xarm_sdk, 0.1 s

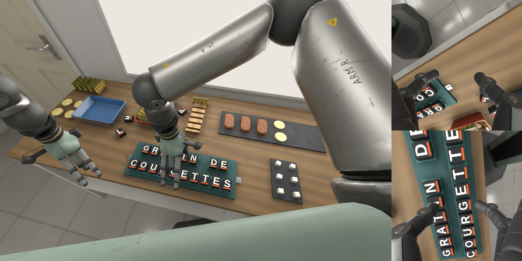R 374 12 126, -13 -15 -98, -90 42 6, 57, tips 0 -39 145, 23 101 131, 0 36 147, -23 99 132. L 423 361 127, -1 -1 -100, 83 56 -1, 57, tips 0 38 144, 23 -103 129, 0 -37 146, -23 -103 129. Base. Camera 126 -5 640, 58 -8 -81, -13 -99 0
right.set_servo_cartesian([373.9, 11.8, 126.1, 176.7, -11.2, -114.4])
right.set_gripper_position(385)
right.move_thumb(0.0, -38.5, 144.7)
right.move_index(23.0, 101.1, 130.6)
right.move_middle(0.0, 36.3, 146.6)
right.move_ring(-23.0, 98.9, 132.0)
left.set_servo_cartesian([423.3, 361.1, 127.0, -179.5, 0.2, 124.1])
left.set_gripper_position(383)
left.move_thumb(0.0, 37.8, 144.4)
left.move_index(23.0, -102.7, 129.1)
left.move_middle(0.0, -36.8, 146.1)
left.move_ring(-23.0, -102.5, 129.3)
base.move(0.0, 0.0, 0.0)

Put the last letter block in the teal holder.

right.set_servo_cartesian([384.0, -51.9, 131.3, 178.6, -9.5, -123.3])
right.set_gripper_position(394)
right.move_thumb(0.0, -39.0, 144.7)
right.move_index(23.0, 102.3, 129.1)
right.move_middle(0.0, 36.7, 146.7)
right.move_ring(-23.0, 101.7, 129.5)
left.set_servo_cartesian([424.2, 359.9, 127.0, -179.7, -0.2, 124.1])
left.set_gripper_position(388)
left.move_thumb(0.0, 38.2, 144.5)
left.move_index(23.0, -102.0, 129.1)
left.move_middle(0.0, -36.6, 146.0)
left.move_ring(-23.0, -102.1, 129.1)
base.move(0.1, -0.2, 0.0)
